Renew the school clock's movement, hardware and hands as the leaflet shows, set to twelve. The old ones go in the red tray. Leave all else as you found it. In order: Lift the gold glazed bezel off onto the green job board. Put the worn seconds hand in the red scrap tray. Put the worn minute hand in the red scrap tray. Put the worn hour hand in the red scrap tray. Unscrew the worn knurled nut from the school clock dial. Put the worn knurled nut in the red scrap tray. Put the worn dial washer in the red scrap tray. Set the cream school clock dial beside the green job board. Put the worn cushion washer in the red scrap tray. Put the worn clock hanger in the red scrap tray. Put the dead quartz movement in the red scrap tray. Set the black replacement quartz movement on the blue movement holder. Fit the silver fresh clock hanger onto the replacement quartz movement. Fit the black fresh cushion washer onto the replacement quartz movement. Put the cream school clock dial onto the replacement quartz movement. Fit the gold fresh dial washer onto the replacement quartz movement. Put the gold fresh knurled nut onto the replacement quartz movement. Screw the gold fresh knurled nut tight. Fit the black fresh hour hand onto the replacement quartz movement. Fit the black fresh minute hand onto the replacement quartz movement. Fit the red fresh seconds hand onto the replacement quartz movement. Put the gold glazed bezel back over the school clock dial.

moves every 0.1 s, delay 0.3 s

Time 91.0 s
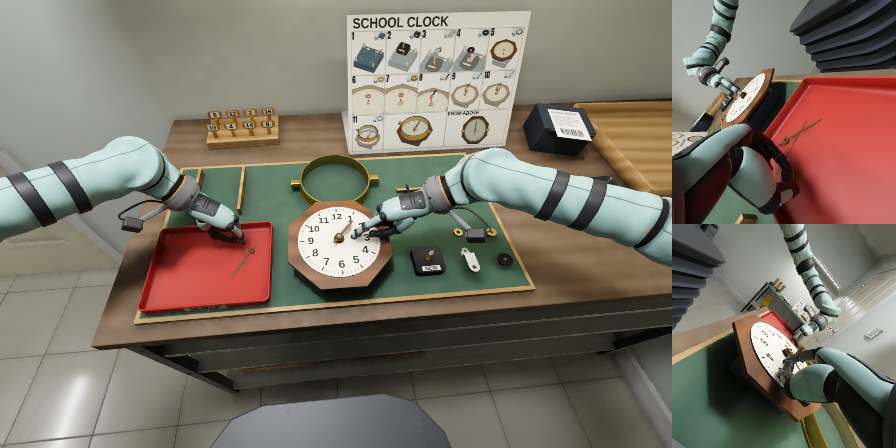C555 R523615326473596500404473499000t528566579i524592602m505533554e614567285 L449623327501600500401501511000t515468590i516458592m506463554e386561275 E495546

hold
Ri499495502
Ri500495501 L501495499t500499499i500500499
Ri500495501 L502487499500501500500t500504501i500494501m499500502
L507478499500505500500t499510501i498487501
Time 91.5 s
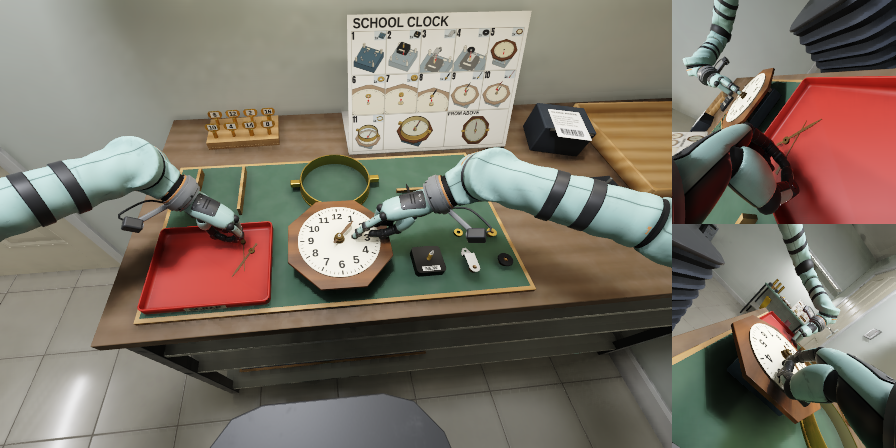C555 R522614326472596500404472499000t528566579i524590603m505533554e614567285 L449623327501600500401501511000t515467590i516458591m506463557e386561274 E495546

Ri500496501 L516469498500511500500t500512502i498485501
Ri499497501 L527465496500516500500t500509501m500500502
L537466495500519500500t500504500i499495500
L545473495500521500500t500501499m500500503
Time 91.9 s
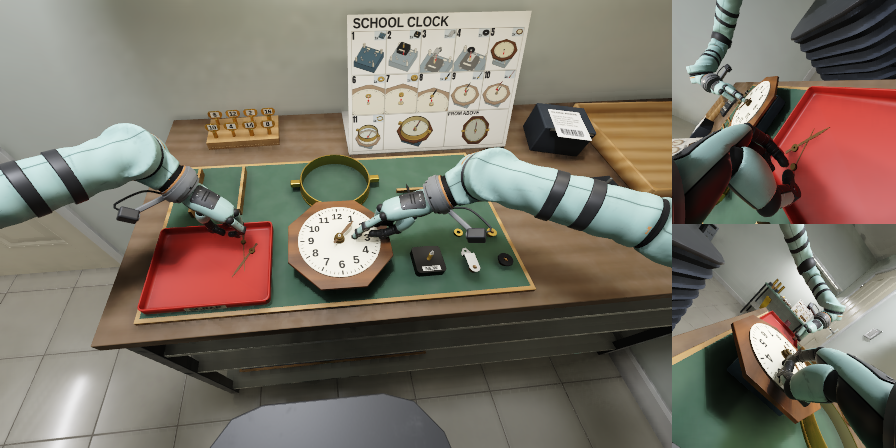C555 R523614326473596500404473499000t528566579i524590603m505533554e614567285 L451617327501600500401501516004t514473591i515449592m505463558e387558275 E495546

Ri500498501 L550484494499522500500m500500503
L552492494499522500500e546499529
L553496494500521500500m500500501e550499526
L552497493500520500500e553501522
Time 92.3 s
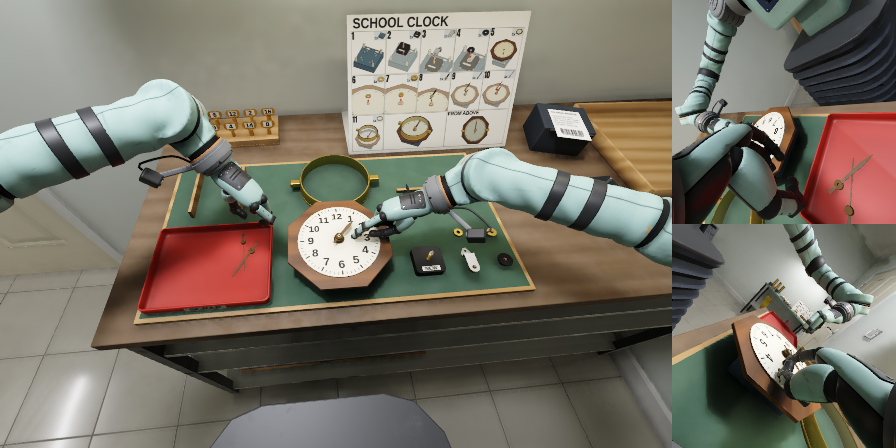C555 R522614326473596500404473499000t528566579i524591602m505533554e614567285 L468604326501600500411501545014t514479591i514442592m505463561e396554285 E495546

Ri500497501 L550497493501519500500e553501517
L542499494501516499500e548501512
L530500496500512499500
L517501497501507500500
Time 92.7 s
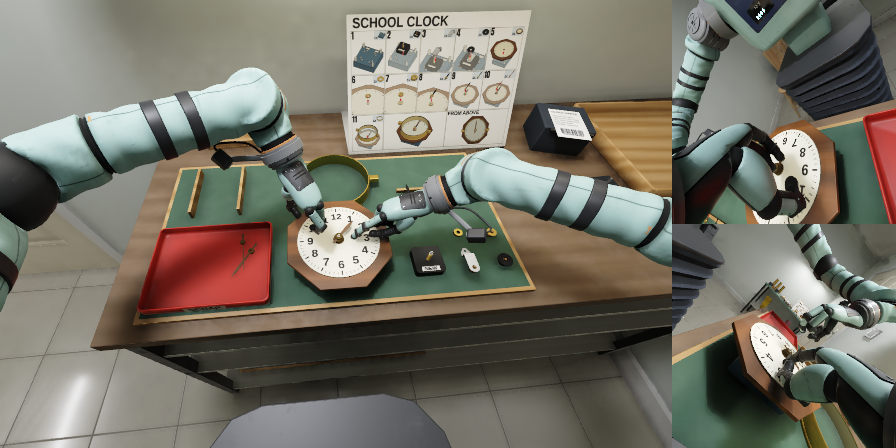C555 R522614326473596500404473499000t528566579i524592602m505533554e613567284 L491603323500600499430501571014t514479591i514442592m505463562e417553296 E495546

Ri499497501 L506500498
R499499499
L499499498500500499500
hold
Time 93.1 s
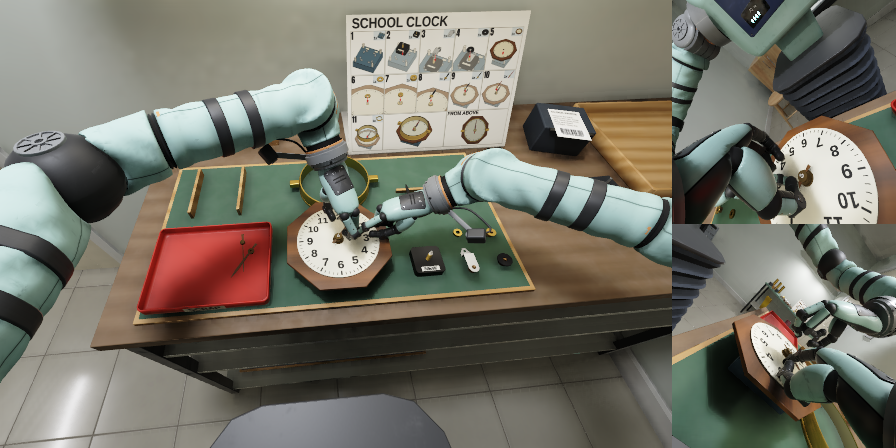C555 R522615326473596500404473499000t528566579i524592602m505533554e613567284 L503604322500600499442501581014t514479591i514442592m505463562e433554300 E495546

R500501499i500498501 L500502499
R499503499 L500507499
R499504499i500497501 L500511499
L499511499
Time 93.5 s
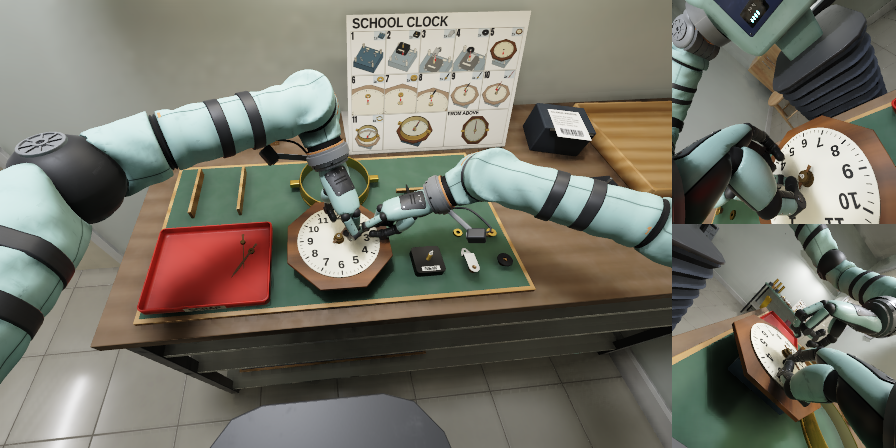C555 R523615326473596500404473499000t528566579i524592602m505533554e613567284 L503604322501600499442501581014t514479591i514442592m505463562e434554300 E495546

L499510499
L499509499
Ri500494502 L499506499
hold
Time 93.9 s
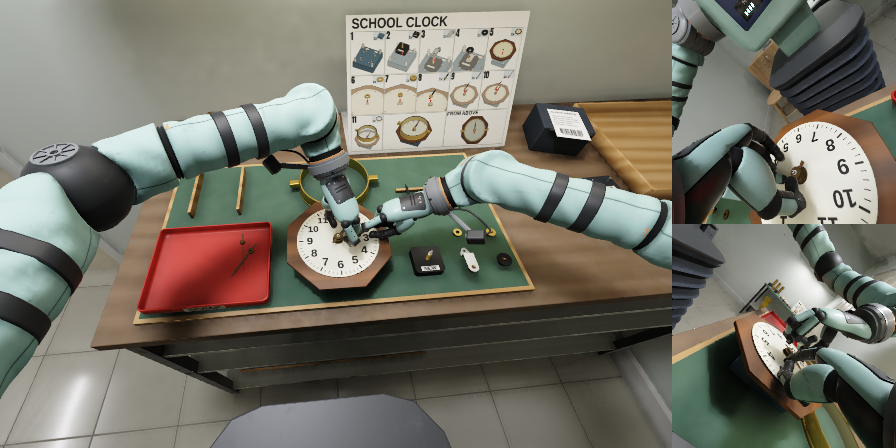C555 R522615326472596500404472499000t528566579i524594601m505533554e613568284 L504609322501600499442501581014t514479591i514442592m505463562e434557300 E495546

R499502499
Ri499494502 Lt500498500i500503500
Lt501495500i501506500
hold
Ri499493502 Lt500497500i501506500
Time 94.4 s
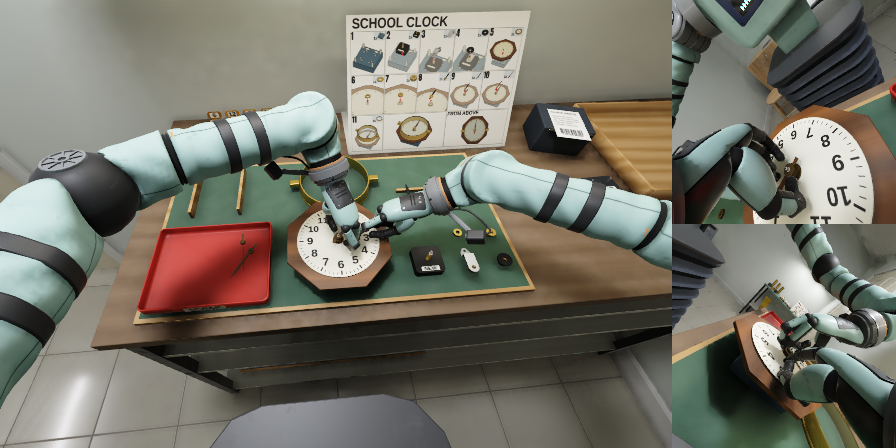C555 R522615326472596500404472499000t528566579i525594601m505533554e613568284 L504611322501600499442501581014t514479591i514442592m505463562e435559300 E495546

Ri499493503 Li501506500
Lt500499500i501506500
L499499499t500498500i501506500
Ri499492503 Lt500502500i500502499
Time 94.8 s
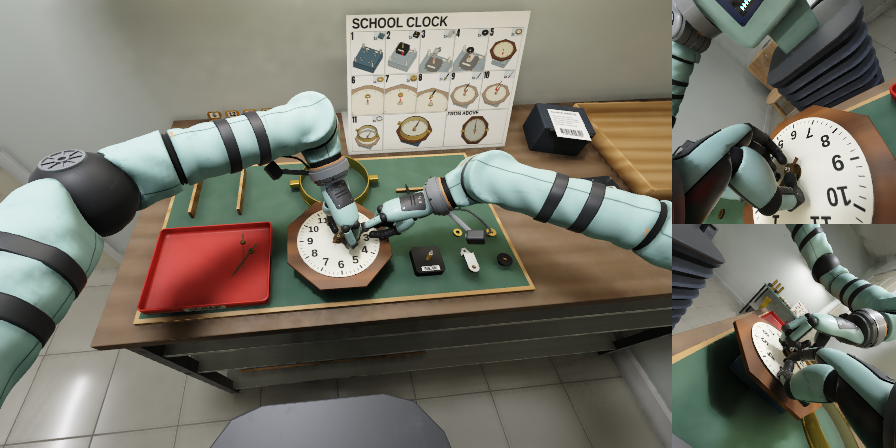C555 R522615326472596500404472499000t528566579i524593601m505533554e613568284 L504611322501600499442501581006t515474591i515448592m505463562e435559300 E495546

Lt500498499i500503498m500500499
Lt501495497i501505496m500500497
Lt501494497i501506496
Ri500492502 Lm500500497
Lt500493497i501508496m500500497
Lt500492497
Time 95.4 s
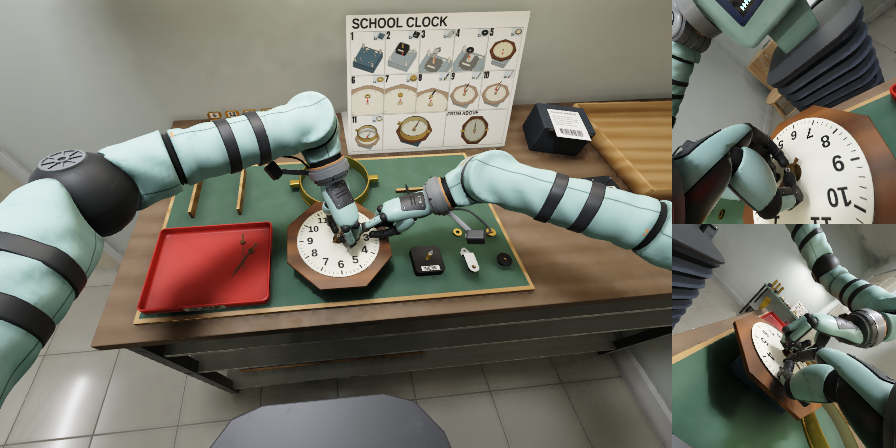C555 R522615326471596500404471499000t528566579i524593602m505533554e613568284 L504611322501600499442501581004t515474590i516453592m505463561e435559300 E495546

Ri499492503 Lt501491497i502509496m500500497
Ri499491503 Li502509495
hold
Lm500500498
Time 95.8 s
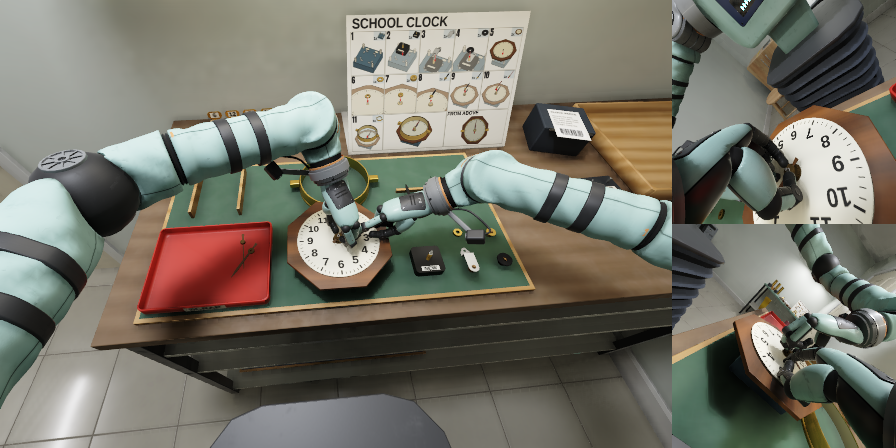C555 R522615326472596500404472499000t528566579i524593601m505533554e613568284 L504611322501600499442501581003t515474590i515453592m505463557e435559300 E495546

hold
L498499499
Lm500499498
L498498499
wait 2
Ri499490503 L499497499
hold
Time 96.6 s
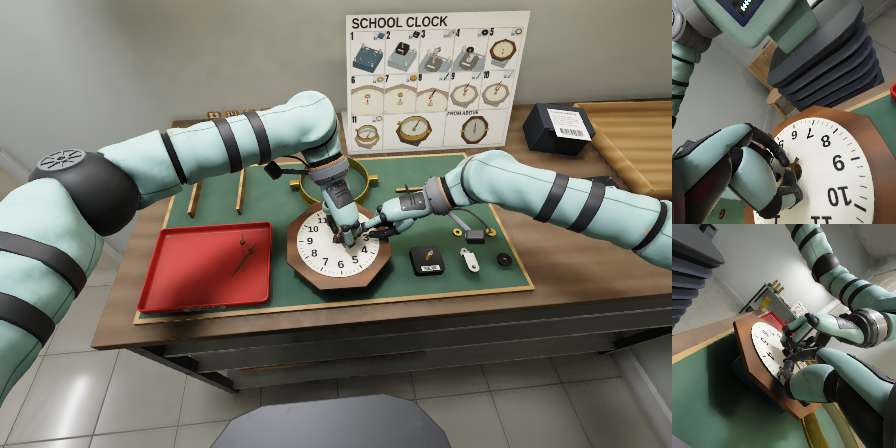C555 R522615326471596499404471499000t528566579i524593602m505533554e613568284 L504611322501600499442501581003t515473591i517452592m505462553e435559300 E495546

L498497499
hold
L499496499
Ri499490504 L499495499
L498493499
L499491499
Ri499492503 L499490499
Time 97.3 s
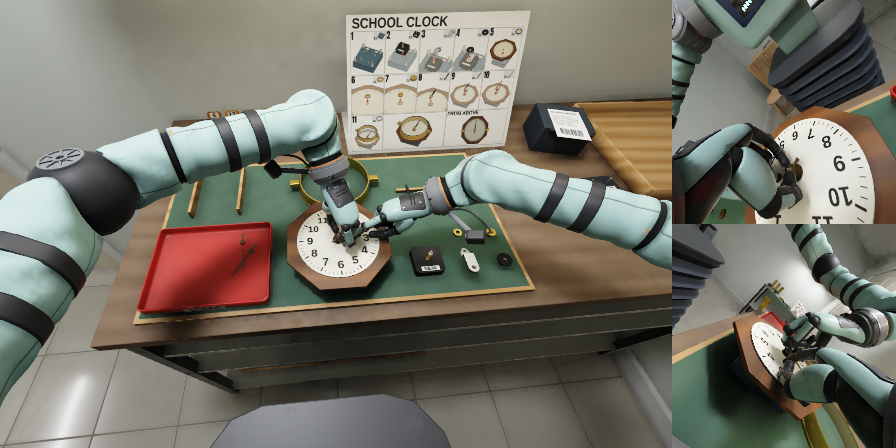C555 R522615326471596500404471499000t528566579i524592602m505533554e613568284 L504610322501600499442501581003t515473591i517453593m505462553e435558300 E495546

L499490500
L499493500
Ri499491503
L499498499
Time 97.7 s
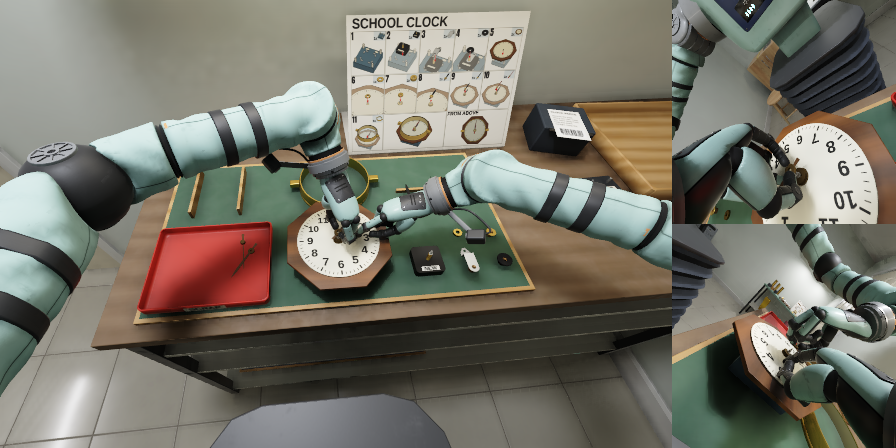C555 R522615326471596500404471499000t528566579i524593602m505533554e613568284 L503607322501600499442501581003t515473591i517453593m505462553e434557300 E495546

hold
hold
Ri499490502 L493499499500498500500t501494497i500508495
L486499499500495500500
Ri499491502 L477499498500492500500t501495497i501507496
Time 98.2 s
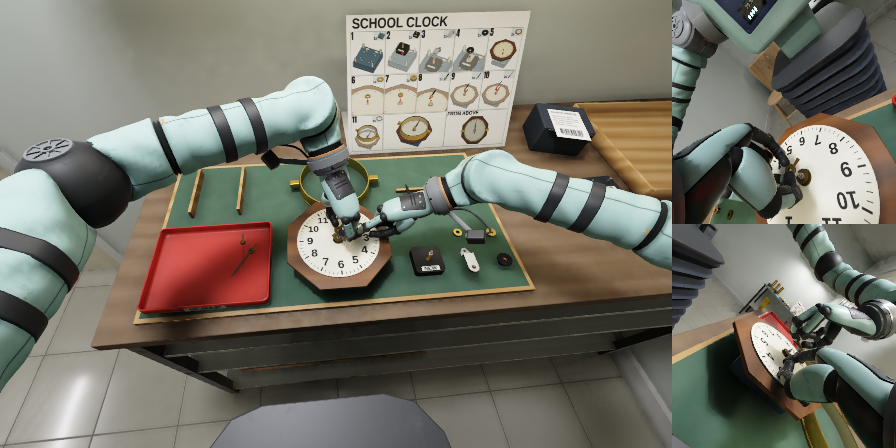C555 R522615326471596500404471499000t528566579i524593602m505533554e613568284 L504606322501600499442501581003t515473591i517453593m505462553e434556300 E495546

R499502499i499490502 L469499498500489500500i501506497
R500497499 L462499498500486500500
R502490499i499490503 L458499498499485500500e456497485
R510481500i499493502 L457499498499485500500t500495498i501505497e457496482
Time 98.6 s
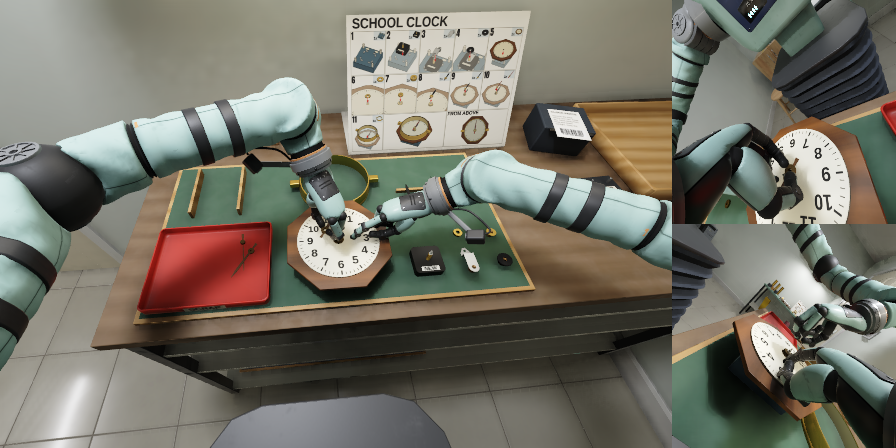C555 R522615326471596499404471499000t528566579i524592602m505533554e613568284 L496606321501600500434501575004t515474591i516453592m505462553e427556299 E495546

R518473501500501499500i500501500 L457500498500484500500e459497480
R520471501499506496500i501507498 L458502498500484500500
R518472502498513491500i501508498 L458505498499484500500
R512477501498520486500 L459510498499486500500
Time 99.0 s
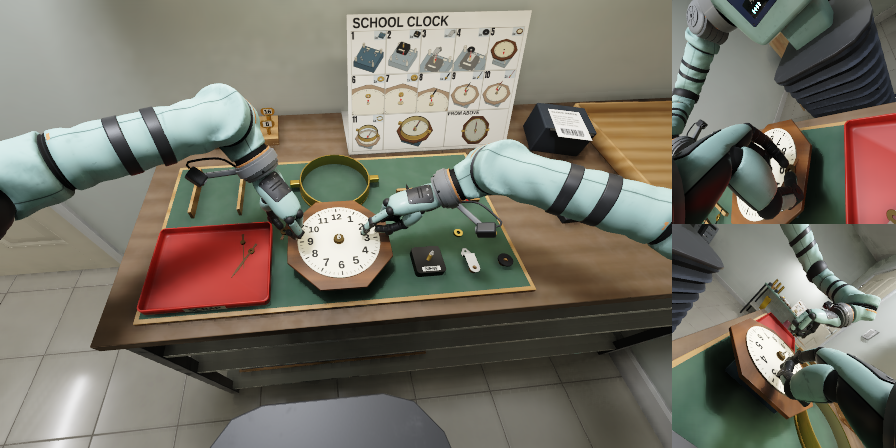C555 R526609326473596500404473499000t528566579i523583604m505533554e615565283 L478606321501600500419501558004t515474591i515453592m505462553e407555292 E495546

R506482499497524484500i500503499 L460515498500488500500
R502487499497521487500 L462518498500489500500
R501491500498515492500 L464520498499490501500
R500495500499509496500 L470520498500492501500
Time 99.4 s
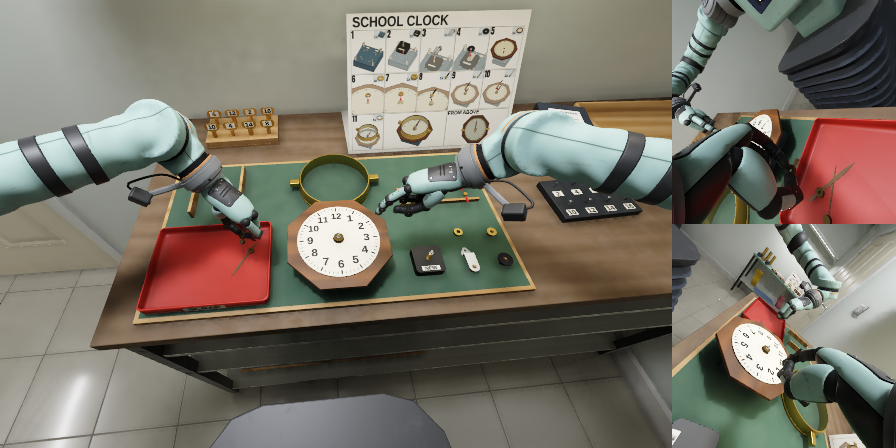C555 R533600327485599502403485518000t528566579i524591602m505533554e620550281 L462608320501600500408501540004t515474591i515453592m505462553e391555281 E495546

L478517499500493500500
L486514499500495500500
L493512499
L497511499
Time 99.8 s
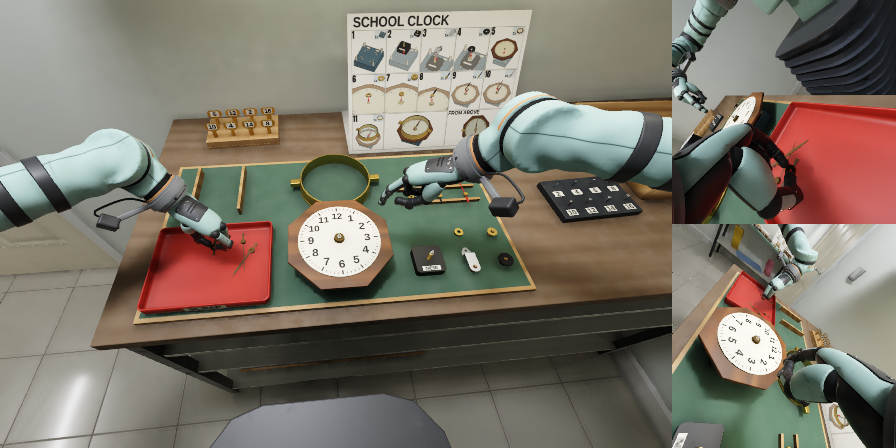C555 R534596327500600501409499542000t528566579i524592602m505533554e619543282 L445618320501600500403501524004t515474591i515453592m505462553e383558271 E495546

L499510499t500496498i501504498
L500507498t500498499i500501499e502502502
Lt500501500i500499500
L501499499
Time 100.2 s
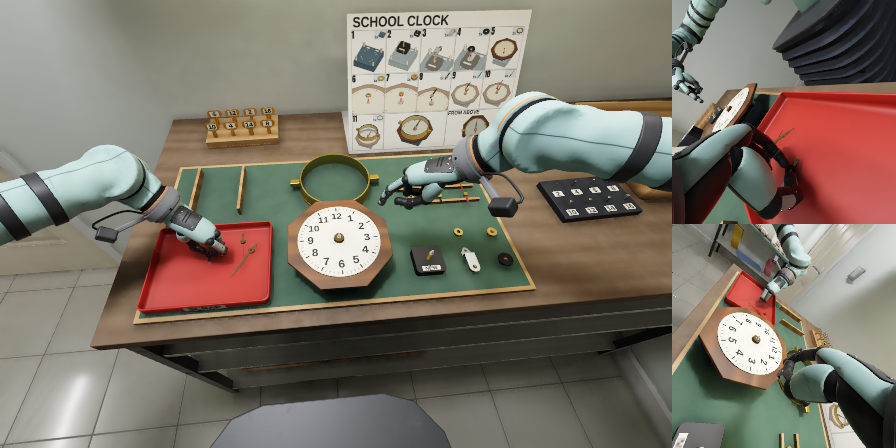C555 R534596327500600501409499542000t528566579i524592602m505533554e619543282 L442624320501600499402501521004t515474591i515453592m505462553e382561269 E495546

Lt500503500i500498500
Lt500503500i500497500
R500498499 Lt500506500i499493500m500500501
Lt499504500i499492500m500501504
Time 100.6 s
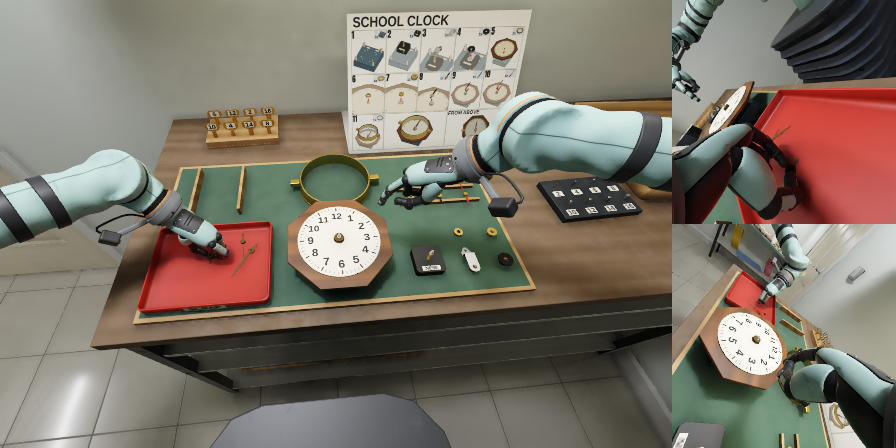C555 R534596327500600500409499542000t528566579i524592602m505533554e619543282 L442626320501600500402501521005t515475591i515452592m505462553e382561269 E495546

Lt499501500m500500505
Lm500500505
L500497499i500498500m500500505
L501491499m500501504
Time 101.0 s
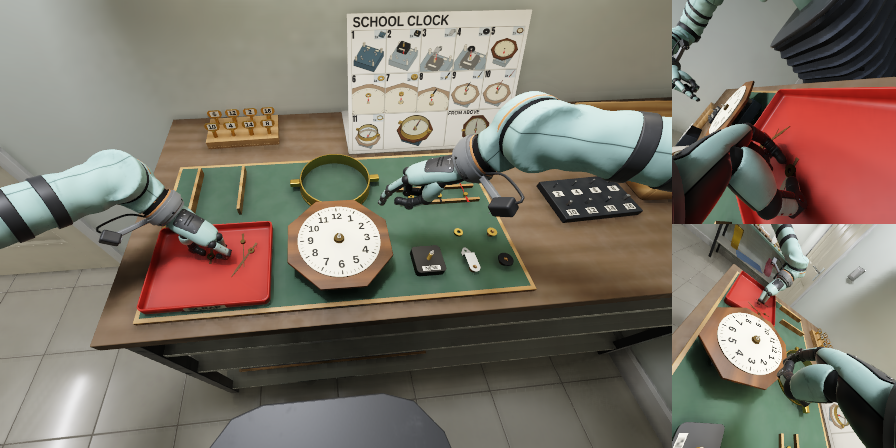C555 R534596327500600500409499541000t528566579i524592602m505533554e619543282 L442626320501600500402501521014t515480591i515445592m505463555e382561269 E495546

L503484499500501500500m500501503
L510475499500507500500
L520468500500514500500m500500501
L529466500500519500500
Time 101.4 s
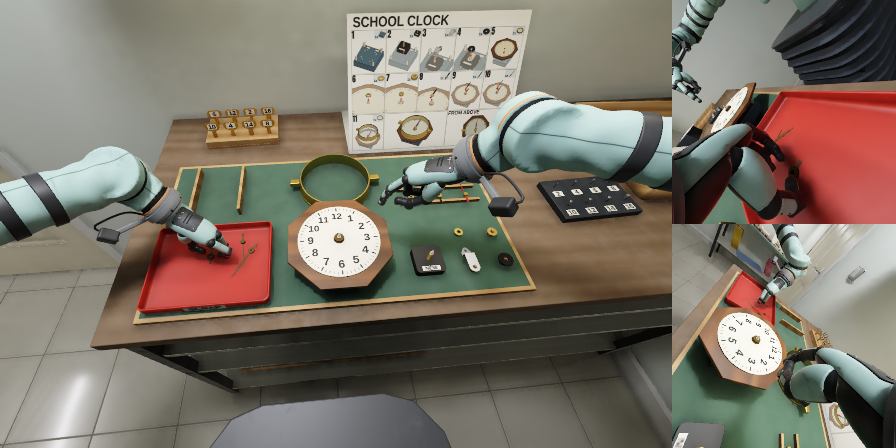C555 R534596327500600500409500541000t528566579i524592602m505533554e619543282 L443624320501600500402501521013t514479591i515442592m505463561e382560269 E495546

L536467500500521500500
L543474501500522500500
L548484501500523500500
L550492500500523500500e548498533
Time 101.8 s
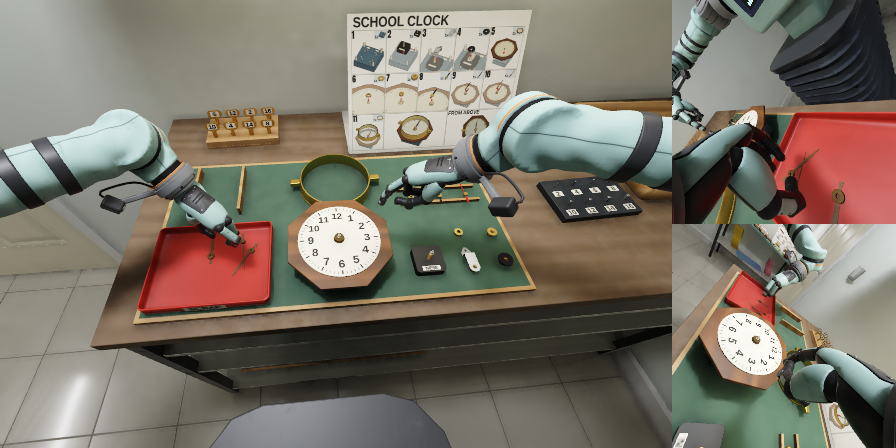C555 R534596327500600500409500541000t528566579i524592602m505533554e619543282 L453610320501600500410501543013t514479591i515442592m505464562e386556275 E495546

L551496500500522500500
L551497500500521500500
L550497500500521500500
L548497500501520499500
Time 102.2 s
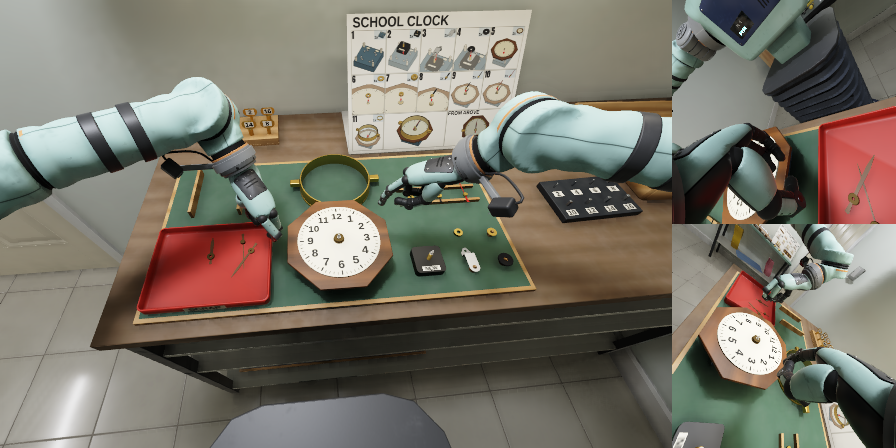C555 R534596327500600500409500542000t528566579i524592602m505533554e619543282 L474605321501600499430501571013t514479591i515442592m505463562e403554290 E495546

L544498500501519499500
L532502499501514500500
L519505499501508500500e529509500
L508504499e514510499
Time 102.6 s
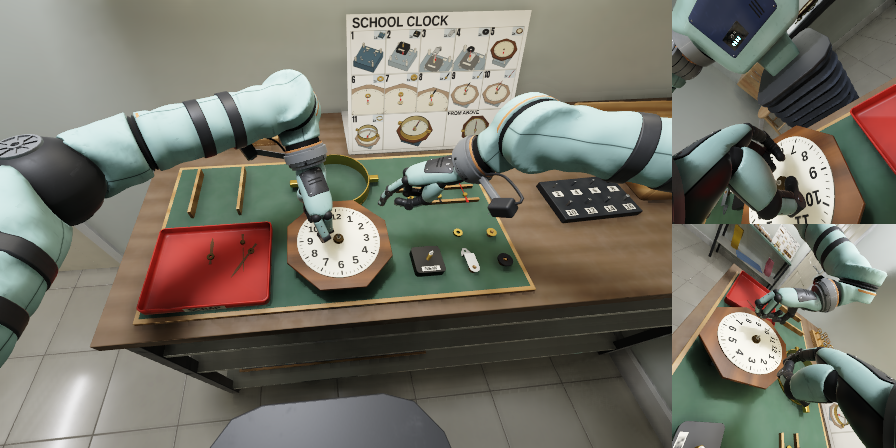C555 R534596327500600500409500542000t528566579i524592602m505533554e618543282 L496604321501600498456502590013t514479591i515442592m505463562e428554299 E495546

hold
hold
hold
hold
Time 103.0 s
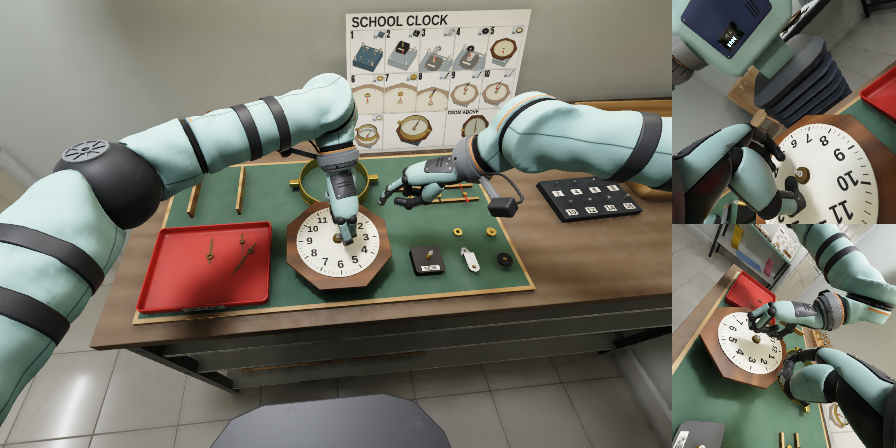C555 R534596327500600500409499541000t528566579i524592602m505533554e618543282 L503606321500600498466502594013t514479591i515442592m505463562e442556300 E495546

hold
Rt500499501
Rt499489512i497500501m500501501
Rt495467524i493499502m500501504
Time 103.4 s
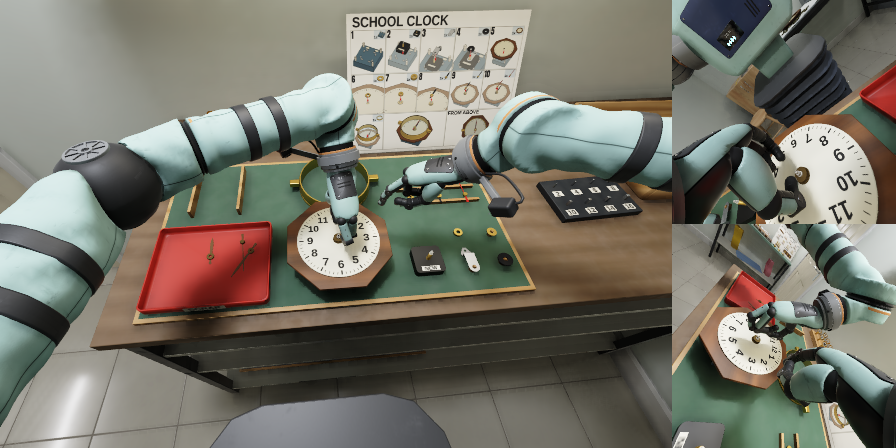C555 R534596327500600500409499541000t528566579i524592602m505533554e618543282 L504606321500600499466501594013t514479591i515442592m505463562e442556300 E495546

Rt490438524i492497502m501502506
Rt489442515i493496502m501502507
Rt489454502i495497501m500502505
Rt493475496i497499500
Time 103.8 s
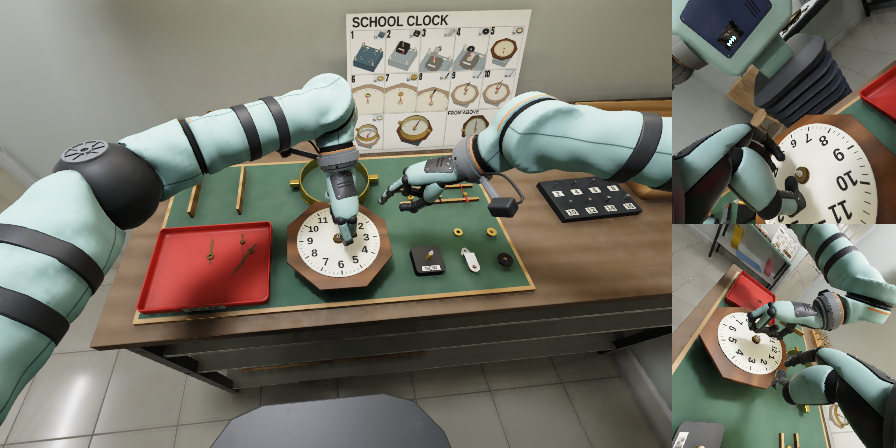C555 R534596327500600500409499541003t526548597i519593603m505534556e618543282 L504606322500600499466501594013t514479591i515442592m505463562e442556300 E495546

hold
hold
L499505498
L499512498
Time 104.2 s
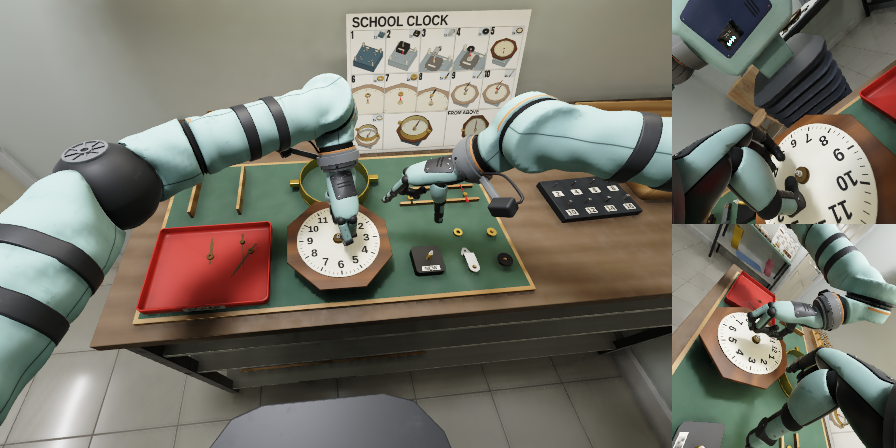C555 R534596327500600500409499541056t514493604i513588604m505536562e618543282 L503606322500600499466501594013t514479591i515442592m505463562e442556300 E495546

Rt500499500 L499513498
L499511498
L499505498
hold
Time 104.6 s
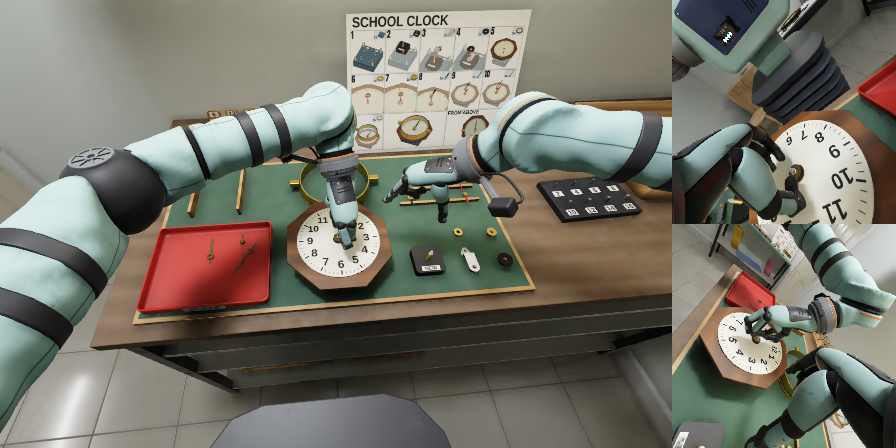C555 R534596327500600500409499541059t513490603i513587605m505536562e618543282 L503610321500600499466501594013t514479591i515442592m505463562e442558300 E495546

hold
Lt500497500i500503500
L499499499t500495500i500505500
Li500505500
Li501505500
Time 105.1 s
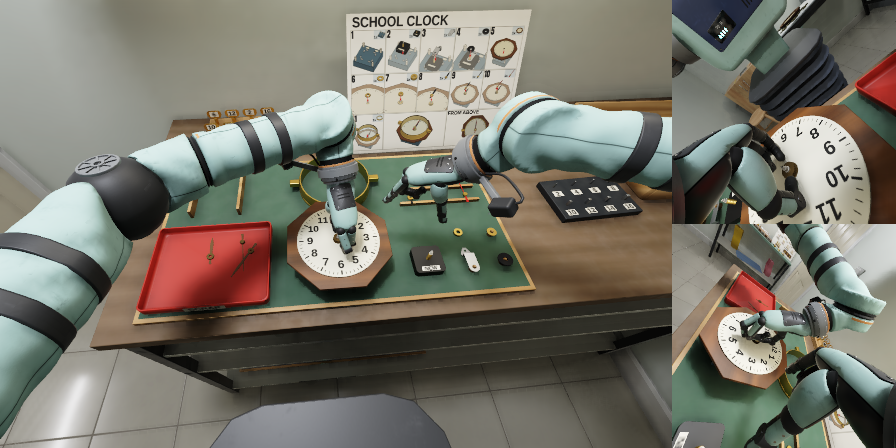C555 R534596327500600500409499541060t513489603i513587605m505536562e618543282 L503612321500600499466501594013t514479591i515442592m505463562e443560299 E495546

Lt500503500i501506500
hold
Lt500499499i500502498
Lt501494498i501505497m500500498
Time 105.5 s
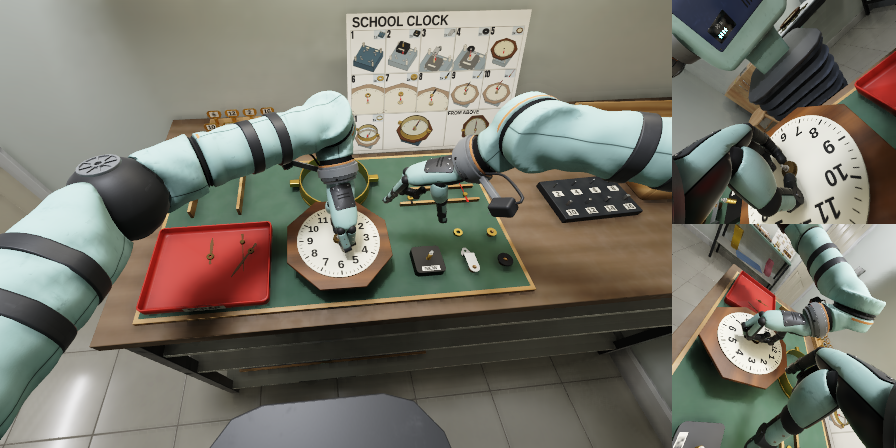C555 R534596327500600500409499541060t513489603i513587605m505536562e618543282 L503612321500600499466501594007t514475591i515448592m505463562e443560299 E495546

Lt501491496i501507495m500500497
Lt501495498i501505497
Lt501495498i501506497m500500497
Lt500494498
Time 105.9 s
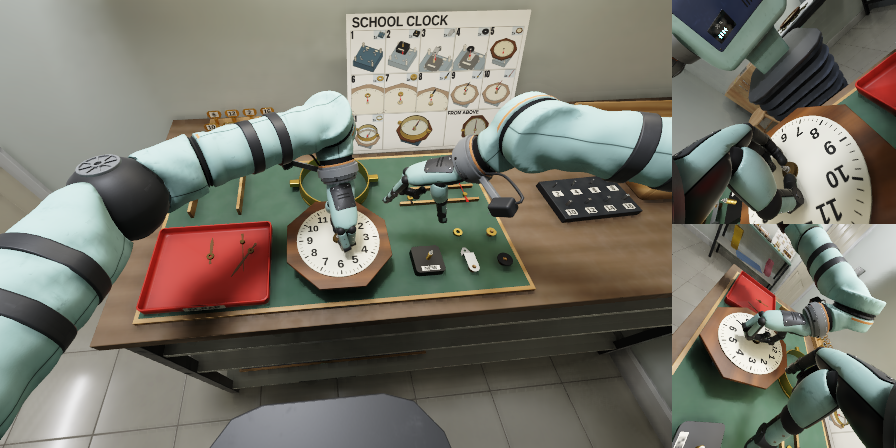C555 R534596327500600500409499541060t513489603i513587605m505536562e618543282 L503612321500600499466501594006t514476590i515450592m505463561e443560299 E495546

Lt501492497i502509496m500500497
Li502510495
Lt501491496m500500497
L498499499500497500500
L498499499501479500500
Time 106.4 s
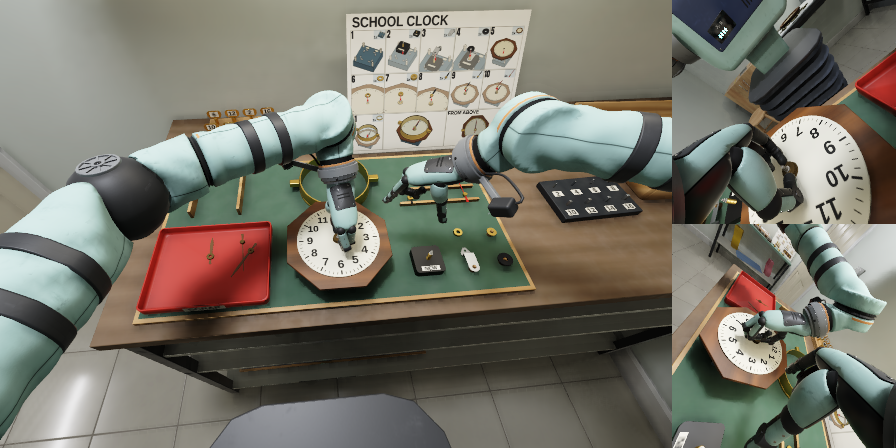C555 R534596327500600500409499541060t513489603i513587605m505536562e618543282 L503612321500600499466501594006t514475590i515450592m505463557e443560299 E495546

L499499499501459500500m500499498
L498499500500450499500
L498500500500448499500
L499500500500448499500e459496490
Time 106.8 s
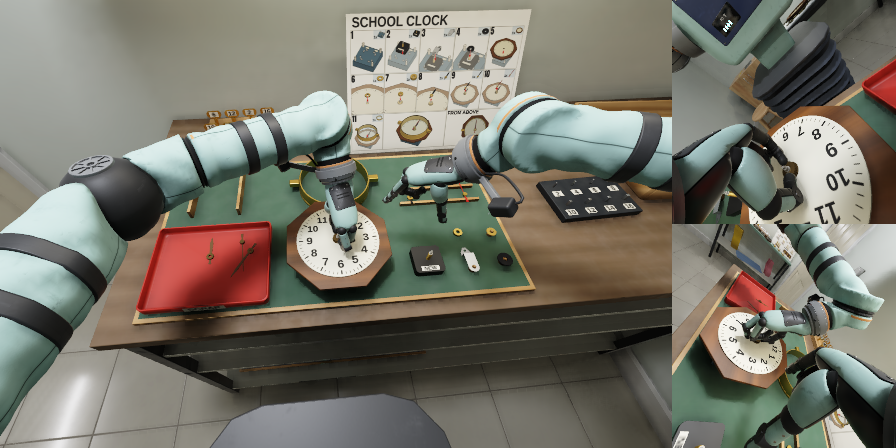C555 R534596327499600500409499541060t513489603i513587605m505536562e618543282 L503612321500600499454500589006t514475590i516450592m505463554e438561299 E495546

L499500499500448499500
R500499499 L498500499501448499500
L498500499501448499500
L498500498500450499500e492494498
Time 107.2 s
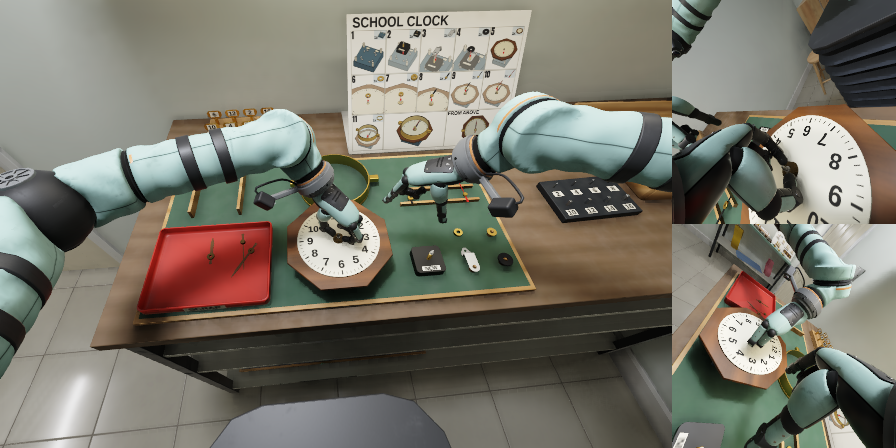C555 R534596327500600500409499541060t513489603i513587605m505536562e619543282 L504612322500600500405500531006t514475590i516450592m505462553e420562296 E495546

L499500498500451498500
L499500498501449498500
L499499498502448499500
L500499498501448500500
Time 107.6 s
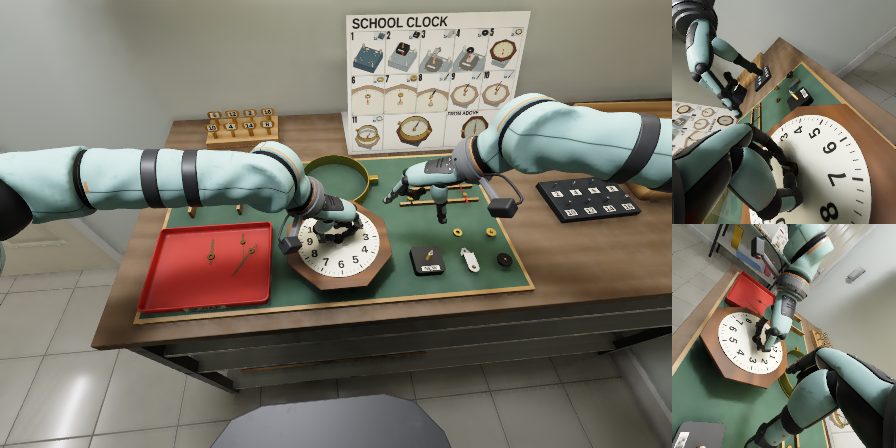C555 R534596327500600500409499541060t513489603i513587605m505536562e618543283 L503613323499600500411499455006t514475590i516450592m505462553e412555294 E495546

L500499498501448500500
L500499498501449500500e545491511
L500499498501451501500t502493497i501508497
L500499499501469501500t501497499i500503499
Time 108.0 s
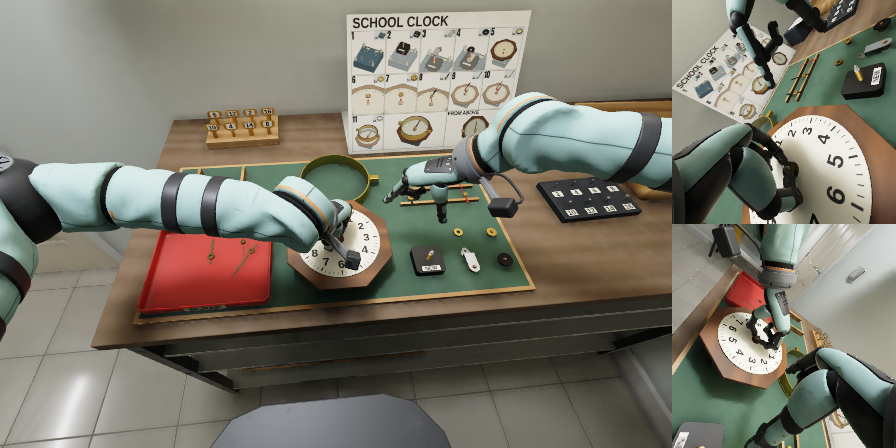C555 R534596327500600500409499541060t513489603i513587605m505536562e619543282 L502612322501600500468500405006t514475590i516450592m505462553e420558297 E495546

Lt500501500i500499500
hold
L500500499500504500500t500502500i500498500
L501499499500521500500t500503500i500497500
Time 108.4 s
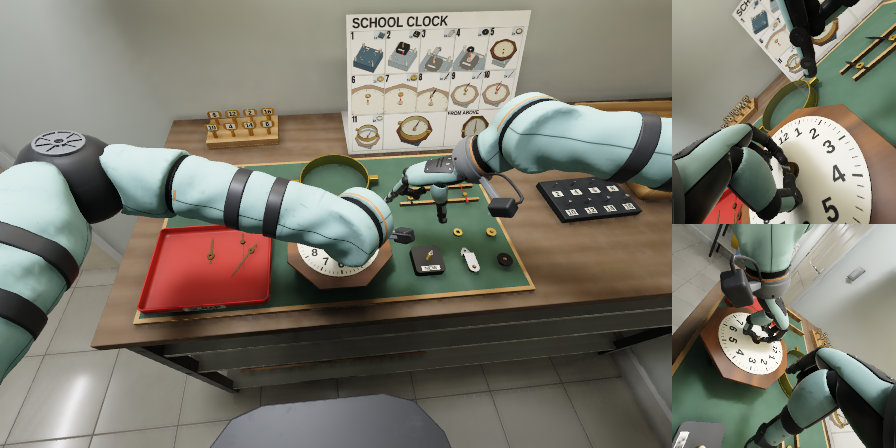C555 R534596327500600500409499541060t513489603i513587605m505536562e618543283 L502612322500600501532501405007t513475590i516450592m505462553e436553301 E495546

L500499499500540500500
L499499499500549500500t500501500i499497500m500500501
L499499499500551500500t501499500m500501505
L499499499500552500500m500500505e464499489
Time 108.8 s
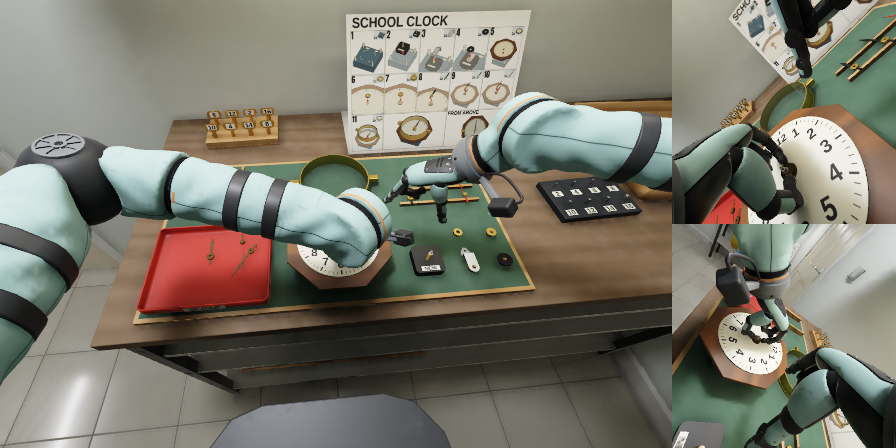C555 R534596327499600500409499541060t513489603i513587605m505536562e618543282 L502613322500600501520501402010t513477590i516448592m505462553e433555300 E495546

L500498499500552499500m500500505
L501498499499552499500m500500505
L500499500499552499500
L500498500500551498500
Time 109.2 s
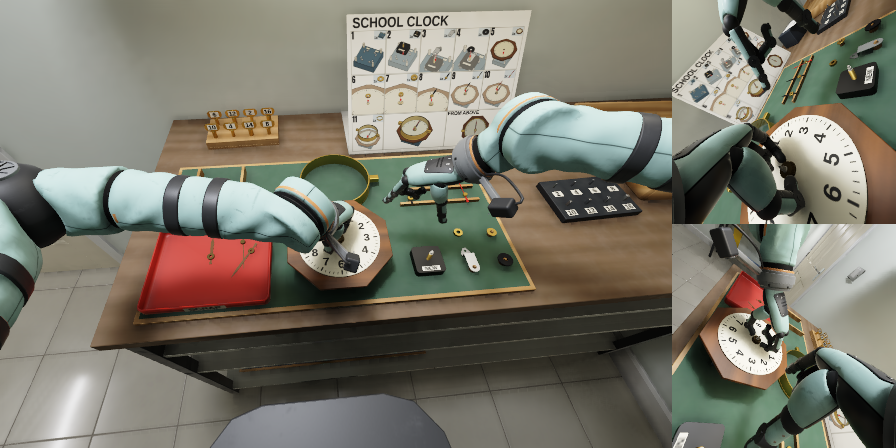C555 R534596327500600500409499541060t513489603i513587605m505536562e619543282 L503613322499600500447500415011t514477590i515445592m505463557e417559295 E495546

L501497500500551498500m500500501
L501498499499551499500
L501498498499551499500
L501497497499552500500
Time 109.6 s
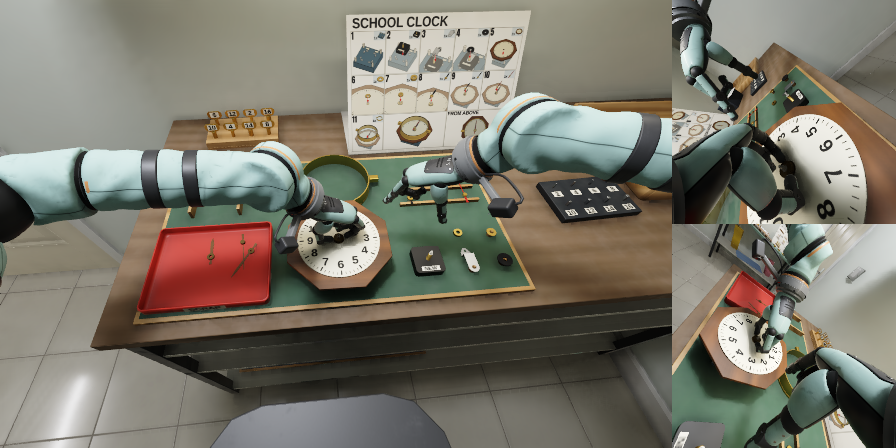C555 R534596327500600500409499542060t513489603i513587605m505536562e619543282 L503613322500600501403500478011t514477590i515445592m505463561e412555294 E495546

L501498497499552500500
L501498497499551500500m500500501
L500498497500549500500t500498500i500502500
L499497498500531501500t500497500i500505500
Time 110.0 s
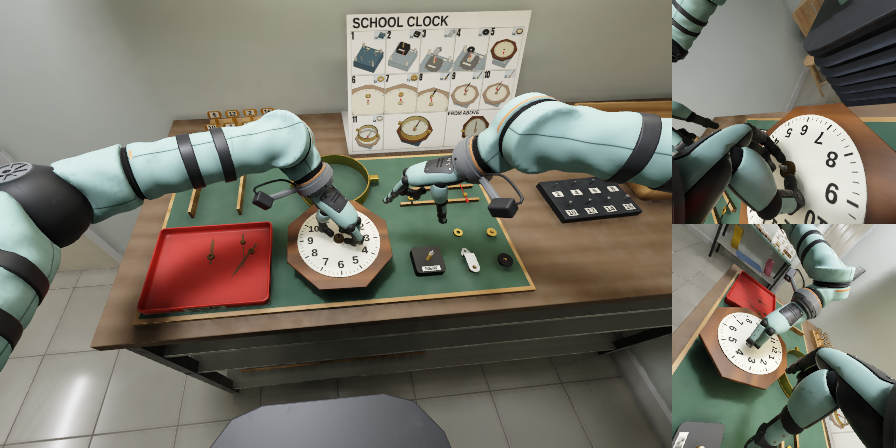C555 R534596327500600500409500542060t513489603i513587605m505536562e619543282 L503613322501600500410500544011t514477590i515445592m505463562e424561297 E495546

L499498498500510501500t500500501
Lt500501500i501505500
L499498499501498500500t500498499i500501499m500500499
L499498499501497500500t501493497i501504497m500500497
